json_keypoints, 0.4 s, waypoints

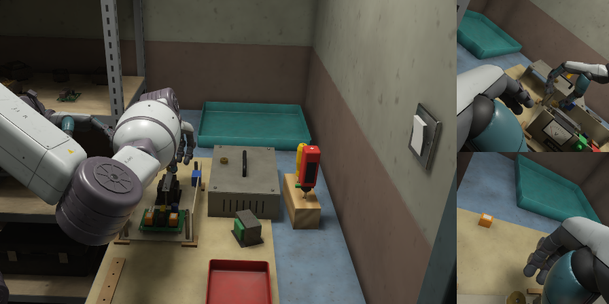R 620 -127 905, 0 1 -100, 86 51 1, 38, tips 15 25 154, 34 83 154, 9 83 155. L 417 43 936, 7 -92 -39, -100 -7 0, 105, tips 21 5 153, 30 -121 155, 6 -121 154. Base. Camera 77 -1203 1549, 50 74 -45, 84 -54 3
{"right": {"points": [619.4, -127.6, 1025.0, 595.1, -141.7, 904.8, 644.6, -112.2, 905.1], "thumb": [15.3, 24.9, 154.1], "index": [33.9, 82.7, 154.3], "middle": [8.8, 83.1, 154.6]}, "left": {"points": [409.3, 153.5, 982.8, 354.6, 38.8, 935.9, 479.8, 47.9, 935.7], "thumb": [21.4, 5.0, 153.1], "index": [29.9, -121.0, 154.7], "middle": [5.7, -120.8, 154.5]}, "base": [0.0, 0.0, 0.000]}

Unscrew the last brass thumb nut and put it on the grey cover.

{"right": {"points": [630.1, -105.0, 1025.8, 609.9, -117.1, 905.6, 652.0, -91.9, 906.0], "thumb": [21.6, 33.7, 152.4], "index": [33.9, 82.7, 154.2], "middle": [8.8, 83.0, 154.7]}, "left": {"points": [409.1, 154.2, 983.0, 354.4, 39.5, 936.2, 479.6, 48.6, 936.1], "thumb": [21.5, 4.6, 153.2], "middle": [5.7, -121.0, 154.5]}, "base": [-0.1, 0.3, 0.000]}
